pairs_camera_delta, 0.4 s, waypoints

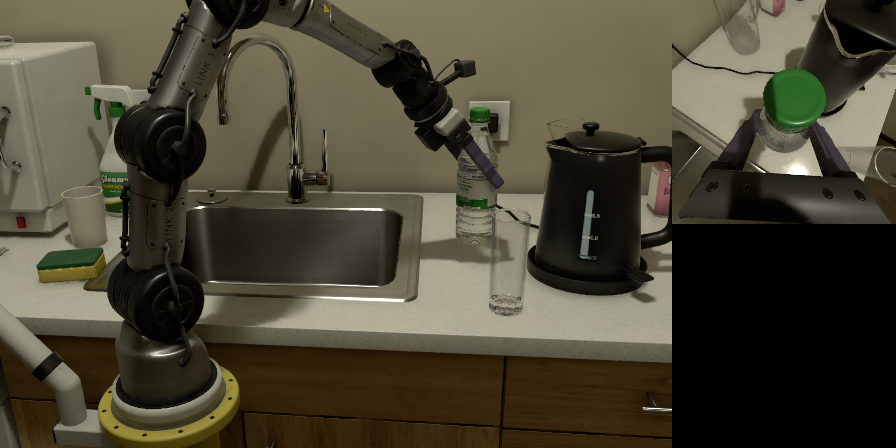R 235 -80 1096, 62 63 47, 34 32 -88, 63. Camera 642, -3 -94 -35

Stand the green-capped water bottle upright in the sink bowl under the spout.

position x=-127 y=-21 z=+68 rotation rx=-0.7 ry=-14.8 rz=-5.8 grip=-10
